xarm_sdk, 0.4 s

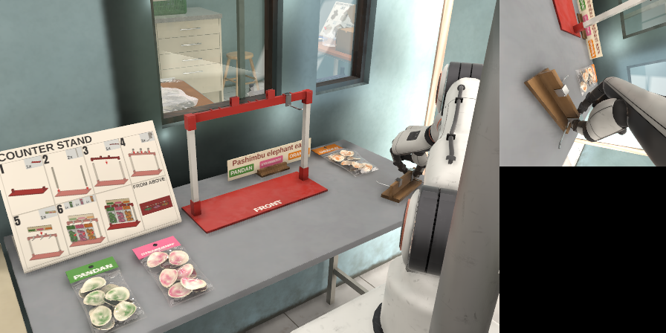R 624 -665 54, 19 -54 -82, 95 31 1, 0, tips 29 50 177, 30 83 180, 8 50 102, -13 47 96, -28 48 87. Base. Camera -245 520 722, 76 -49 -43, -55 -84 -1
arm.set_servo_cartesian([624.4, -665.0, 53.8, 179.0, 34.8, 107.5])
arm.set_gripper_position(0)
arm.move_thumb(29.5, 49.8, 176.7)
arm.move_index(30.4, 83.4, 179.5)
arm.move_middle(8.0, 50.4, 102.4)
arm.move_ring(-12.9, 46.6, 96.1)
arm.move_little(-27.6, 47.9, 87.5)
base.move(0.0, 0.0, 0.0)

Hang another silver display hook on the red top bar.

arm.set_servo_cartesian([624.5, -663.7, 94.9, 179.1, 34.8, 107.5])
arm.move_thumb(31.1, 57.3, 174.4)
arm.move_index(29.8, 76.0, 177.4)
arm.move_middle(8.0, 50.5, 103.1)
arm.move_ring(-13.2, 46.6, 95.3)
arm.move_little(-26.2, 48.0, 88.2)
base.move(-0.1, 0.1, 0.0)
